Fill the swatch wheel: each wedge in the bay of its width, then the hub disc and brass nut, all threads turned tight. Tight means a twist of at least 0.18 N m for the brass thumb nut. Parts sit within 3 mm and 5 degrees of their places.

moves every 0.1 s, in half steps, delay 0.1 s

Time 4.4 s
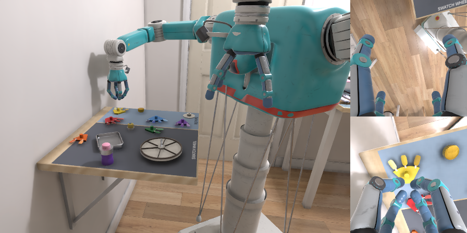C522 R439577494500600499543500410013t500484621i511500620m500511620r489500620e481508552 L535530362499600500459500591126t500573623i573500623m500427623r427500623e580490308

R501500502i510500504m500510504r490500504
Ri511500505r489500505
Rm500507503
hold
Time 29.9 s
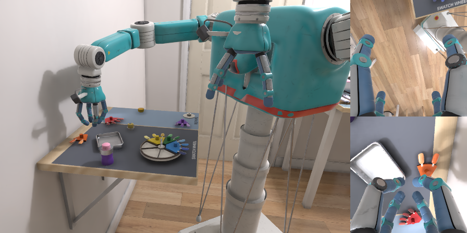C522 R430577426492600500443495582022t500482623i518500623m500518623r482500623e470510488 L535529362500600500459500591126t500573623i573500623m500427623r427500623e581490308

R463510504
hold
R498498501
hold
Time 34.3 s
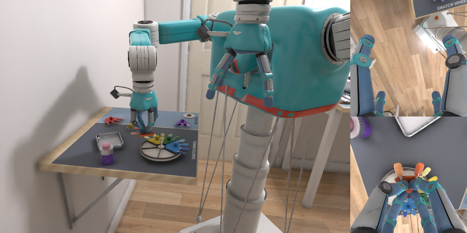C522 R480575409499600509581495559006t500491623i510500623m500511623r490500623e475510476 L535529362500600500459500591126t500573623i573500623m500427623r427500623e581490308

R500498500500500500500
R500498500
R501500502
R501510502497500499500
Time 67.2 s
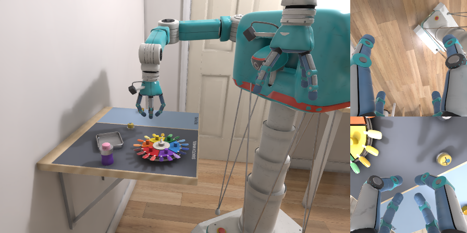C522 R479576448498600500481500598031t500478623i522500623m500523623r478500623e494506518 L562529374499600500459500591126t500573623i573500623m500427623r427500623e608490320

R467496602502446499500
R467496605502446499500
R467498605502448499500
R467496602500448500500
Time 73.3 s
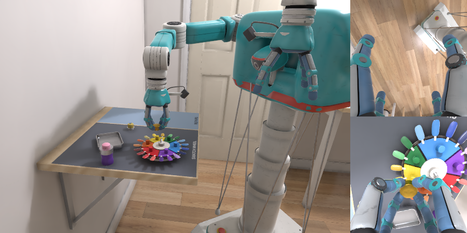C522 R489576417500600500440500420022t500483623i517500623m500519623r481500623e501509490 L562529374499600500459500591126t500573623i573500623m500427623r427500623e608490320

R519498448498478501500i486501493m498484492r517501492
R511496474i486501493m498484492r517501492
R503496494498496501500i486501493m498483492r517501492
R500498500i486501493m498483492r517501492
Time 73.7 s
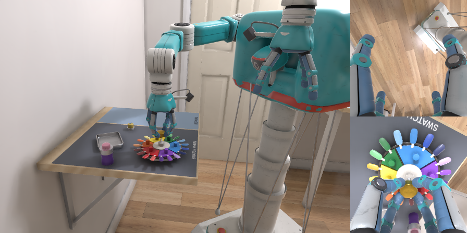C522 R492576407500600500451500413022t500483623i517500622m500519623r481500623e508510477 L562529374499600500459500591126t500573623i573500623m500427623r427500623e608490320

Ri486501493m498484492r517501492
Ri486501493m498484492r517501492
Ri486501493m498484492r517501492
R505496502i486501493m498483492r517501492
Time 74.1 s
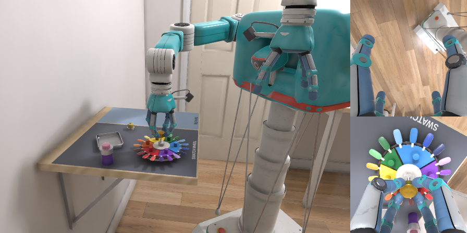C522 R492576407499600500452500412022t500483623i517500622m500519623r481500623e508510477 L562529374499600500459500591126t500573623i573500623m500427623r427500623e608490320

R507498501501500502500i486501493m498483492r517501492
R505500502i486501493m498484492r517501491
R503502501i486501493m497484492r517501491
R501506502i486501493m497483492r517501491
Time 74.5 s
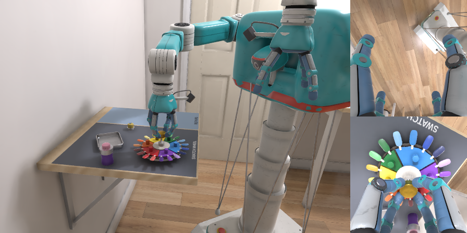C522 R492577407499600500452500412022t500483623i517500622m500519623r481500623e508510477 L562529374499600500459500591126t500573623i573500623m500427623r427500623e608490320

R501506502i486501493m497483492r517501492
R503506501i486501493m497483492r517501492
R503506501i486501493m497483492r517501492
R503506501i486501494m497483492r517501492
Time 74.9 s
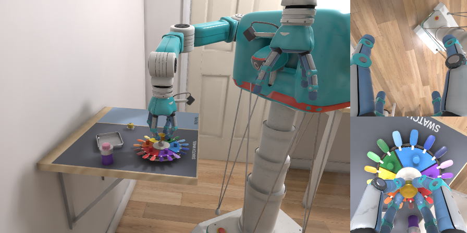C522 R492579407499600500452500412022t500483623i517500622m500519623r481500623e508511477 L562529374499600500459500591126t500573623i573500623m500427623r427500623e608490320

R500504500i487501494m497483492r517501492
R500504500i486502494m497483492r517501492
R503502501i486502493m497483492r518501491
Ri486502493m497483491r517502491
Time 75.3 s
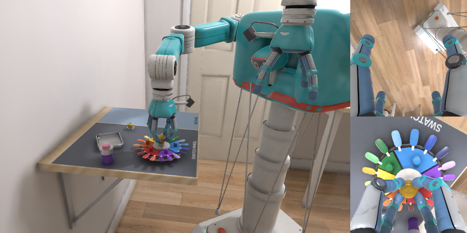C522 R492580407499600500452500412022t500483623i517500623m500519623r481500623e509512477 L562529374499600500459500591126t500573623i573500623m500427623r427500623e608490320

Ri486502493m497483492r517502492
Ri487502493m497483492r517502492
Ri487502493m497484492r517502492
R503500501500502500500t499511494i484502491m497480489r520502489
R503500501500512500500t499513493i481502490m497478488r523502487
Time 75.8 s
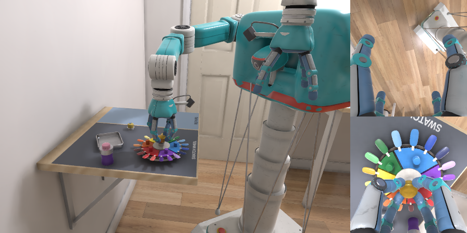C522 R492580407499600500452500412022t500483623i517500622m500519623r481500623e509512477 L562529374499600500459500591126t500573623i573500623m500427623r427500623e608490320

R503500501500528500500t499514493i481502490m497477488r523502487
R501498502500562500500t499513493i481502490m497477488r523502487
R501498502500596500500t499513493i481502490m497478488r523502487
R501498502500612500500t499513493i481502490m497478488r523502487
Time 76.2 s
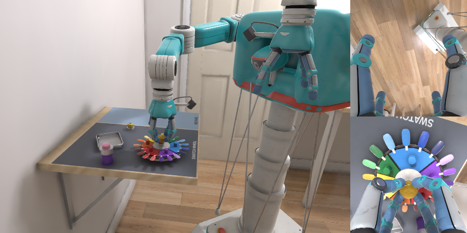C522 R492580407499600500432499427022t500484622i516500622m500519623r481500622e509512477 L562529374499600500459500591126t500573623i573500623m500427623r427500623e608490320

R501498502500614500500i481502490m497477488r523502487
R501498502500614500500i481502490m496477488r523502487
R502498504500614500500i481502490m496477488r523502487
R502498504500614500500i481502490m496477488r523502487
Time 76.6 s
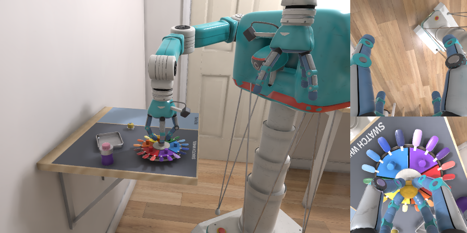C522 R492580407499600500400499502022t500484622i517500622m500519623r481500622e509513476 L562529374499600500459500591126t500573623i573500623m500427623r427500623e608490320

R502498504500614500500i481502490m496477488r523502487
R503498505500614500500t499513493i481502489m496477487r523502487
R505500504500614500500t499513493i480502489m496477487r523502487
R505500504502616499500t499513493i480502489m497477487r523502487
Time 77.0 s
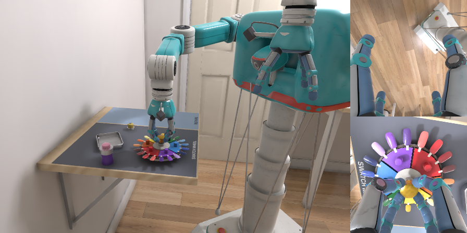C522 R492580407499600500435499576022t500484622i517500623m500519623r482500622e509512477 L562529374499600500459500591126t500573623i573500623m500427623r427500623e608490320

R505498504502614499500t499513493i480502489m497477487r522502487
R505498504500614500500t499513493i479502489m497477487r522502487
R505500504500614500500t499513493i479502489m497477487r522502487
R505500504500614500500t499514493i479502489m497477487r522502487
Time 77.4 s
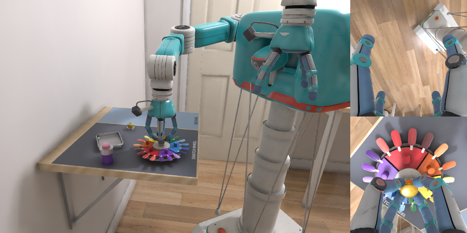C522 R492580407499600500516500599022t500483622i518500623m500519622r482500622e509512477 L562529374499600500459500591126t500573623i573500623m500427623r427500623e608490320

R505498502500614500500t499514493i479502489m497478488r522502488
R505498502500614500500i480502489m497479488r521502488
R505498502500614500500i479502489m497479488r521502488
R505498502500614500500i479502489m497479488r521502488
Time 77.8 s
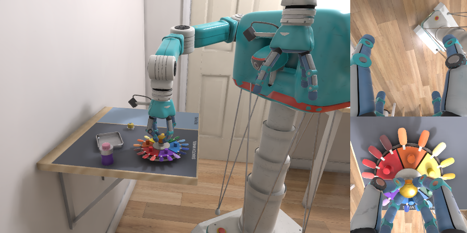C522 R492581407498600500585501553022t500482623i518500623m500518622r482500622e509513477 L562529374499600500459500591126t500573623i573500623m500427623r427500623e608490320

R505498502500614500500i480502489m497479488r521502488
R505498502499614498500t499515493i480502489m497479488r522502488
R504498500499614498500t499515493i480502489m497479489r522502488
R504498500500614500500t499515493i480502489m497479489r522502488
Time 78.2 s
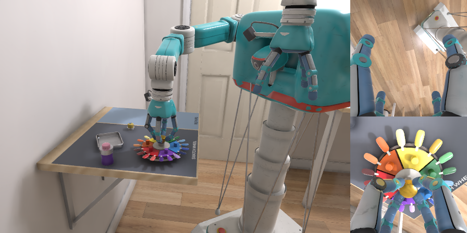C522 R492581407498600500596502471022t500483623i517500623m500518622r482500622e509513477 L562529374499600500459500591126t500573623i573500623m500427623r427500623e608490320

R504498500500614500500i480502489m497479488r522502488
R504498500500614500500i480502489m497479488r522502488
R504498500500606500500t499515492i480502489m497479488r522502488
R504498500500566500500t499514492i480502489m497478488r522502488
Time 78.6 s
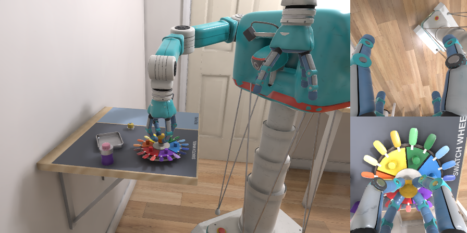C522 R492581407499600501541501409022t500483623i517500622m500518622r482500622e509513477 L562529374499600500459500591126t500573623i573500623m500427623r427500623e608490320

R503498501500524500500t499514492i480502489m497479488r522502487
Rt499514492i480502489m497479488r522502487
Ri480502489m497479488r522502487
Rt499511495i485501493m498484492r517501492
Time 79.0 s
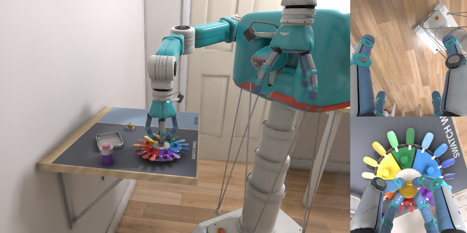C522 R492581407499600501512501401022t500483622i517500622m500518622r482500622e509513477 L562529374499600500459500591126t500573623i573500623m500427623r427500623e608490320

R503498501500498500500t500504499i495501498m499494498r506501498
R502498499500496500500t500499500i501500500m500501500r499500500
R500500500500494500500t500498500i502500500m500502500r498500500
R500500500500486500500t500497500i503500500m500503500r497500500
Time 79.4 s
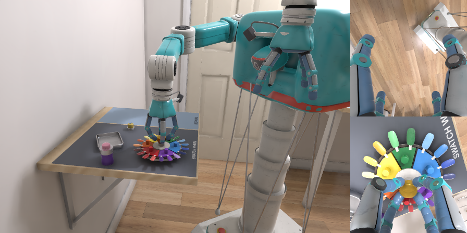C522 R492580407499600501514501401025t500481623i518500623m500520623r480500623e509513476 L562529374499600500459500591126t500573623i573500623m500427623r427500623e608490320

R500498500500448500500t500496500i504500500m500504500r497500500
R500496500500406500500m500503500
R500496500500386500500t500497500i503500500
R500498500500384500500i502500500r499500500
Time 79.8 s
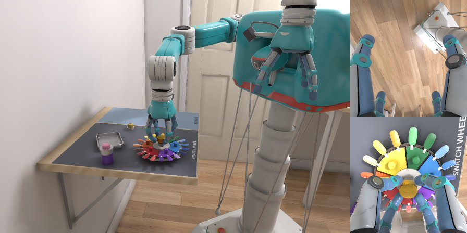C522 R492581407499600501559501419032t500477623i522500623m500523623r477500623e509513476 L562529374499600500459500591126t500573623i573500623m500427623r427500623e608490320

R500496500500382500500i502500500m500501500r499500500
R501496502500382500500t500499500r499500500
R501496502499382498500r499500500
R503498501499382498500
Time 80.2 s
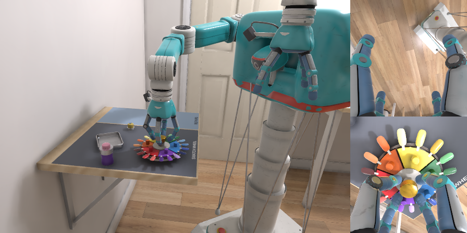C522 R492581407499600501600501495035t500476623i524500623m500524623r476500623e509513476 L562529374499600500459500591126t500573623i573500623m500427623r427500623e608490320

R503498501500382500500
R503498501500382500500
R500496500500382500500
R500496500500382500500
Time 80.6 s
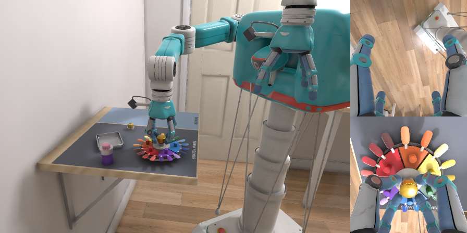C522 R492581407499600501567500574035t500475623i524500623m500524623r476500623e509513476 L562529374499600500459500591126t500573623i573500623m500427623r427500623e608490320

R501496502500382500500
R503498501499382498500
R501498502499382498500
R503498501500382500500
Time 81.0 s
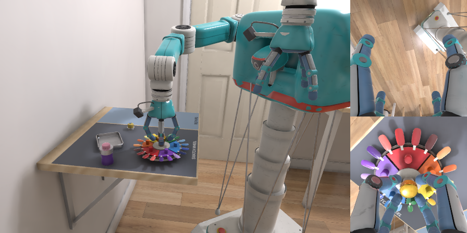C522 R492581407499600501485499599035t500475623i524500623m500524623r476500623e509512476 L562529374499600500459500591126t500573623i573500623m500427623r427500623e608490320

R500496500500382500500
R502496499499382498500
R503496501499382498500
R501498502500382500500
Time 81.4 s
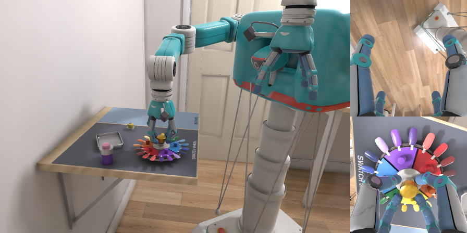C522 R492581407499600501414499551035t500475623i524500623m500524623r476500623e509512476 L562529374499600500459500591126t500573623i573500623m500427623r427500623e608490320

R501498502500382500500
R502496499500382500500
R500496500499382498500
R501496502499382498500
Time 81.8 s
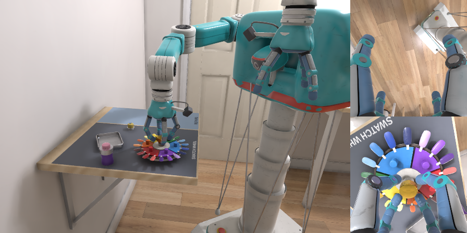C522 R492581407499600501406499465035t500475623i524500623m500524623r476500623e509512476 L562529374499600500459500591126t500573623i573500623m500427623r427500623e608490320

R501498502500382500500
R503498501500392500500
R503498501500432500500
R503496501500476500500
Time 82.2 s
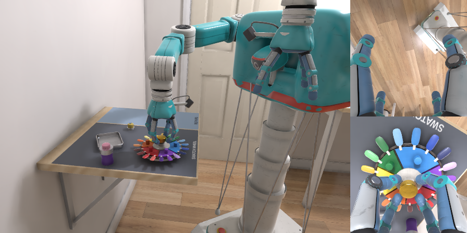C522 R492581407499600501460500408035t500475623i524500623m500524623r476500623e509512476 L562529374499600500459500591126t500573623i573500623m500427623r427500623e608490320

R500496500500496500500
hold
hold
R501498502500502500500t500504500i497500500m500497500r504500500
R501498502500504500500t500505500i496500500m500496500r505500500
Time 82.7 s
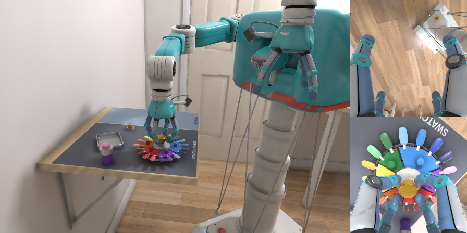C522 R492581407499600501465500406035t500475623i524500623m500524623r476500623e509512476 L562529374499600500459500591126t500573623i573500623m500427623r427500623e608490320

R501498502500506500500t500505500i496500500r505500500
R503496501500514500500t500505500i496500500m500496500r505500500
R503496501500552500500t500503500i496500500m500496500r505500500
R502496499501594502500t500499500i496500501r501500500
